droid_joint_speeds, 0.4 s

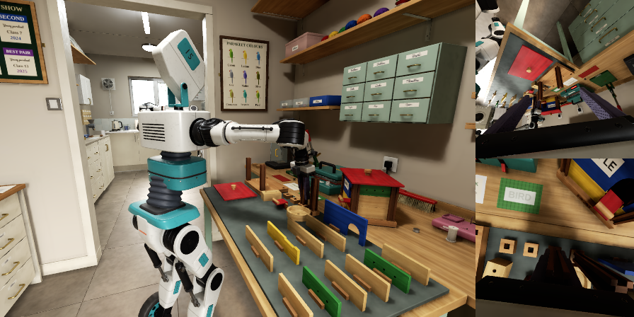R joints 113 85 -126 105 -100 71 54, 414 -494 855, 14 -9 -99, -53 -85 0, 26. L joints 127 59 -119 104 141 -54 -48, 479 137 1095, 17 -71 -68, 97 23 0, 128. Torso joints 349. Base. Camera -559 -839 1240, 77 60 -20, 62 -79 0

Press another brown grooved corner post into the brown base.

[0.08, 0.03, 0.10, 0.03, 0.04, 0.18, -0.02, 1.00, 0.00, 0.00, 0.00, 0.00, 0.00, 0.00, 0.00, 0.00, 0.000, 0.000, 0.000, 0.000]
